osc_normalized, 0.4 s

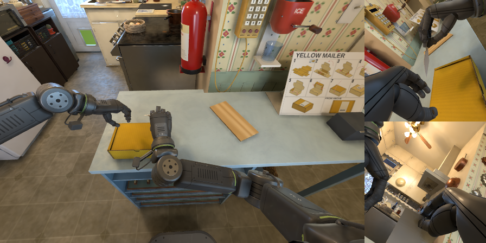R 497 79 988, 87 19 -46, 47 -1 88, 0, tips 12 37 103, 17 44 105, 2 45 105, -10 38 101, -23 41 91. L 506 202 948, 7 -13 -99, -51 85 -14, 26, tips 12 -20 105, 17 -59 106, 3 -58 105, -10 -59 102, -23 -61 92. Base. Head -3 48. Camera 149 3 1348, 66 -4 -75, -5 -100 1

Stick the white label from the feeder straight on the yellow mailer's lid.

[-0.005, 0.002, 0.002, -0.005, -0.003, 0.000, 1.00, 0.000, 0.000, 0.000, 0.000, 0.000, 0.000, 0.000, 0.000, 0.000, 0.003, -0.008, 0.000, 0.000, 0.000, 0.000, -0.004, 0.002, 0.002, -0.004, -0.003, 0.000, 0.36, 0.000, 0.000, 0.000, 0.000, 0.000, 0.000, 0.000, 0.000, 0.000, 0.000, 0.000, 0.000, 0.000, 0.000, 0.000, -0.006, 0.347, 0.003, 0.000, 0.000]
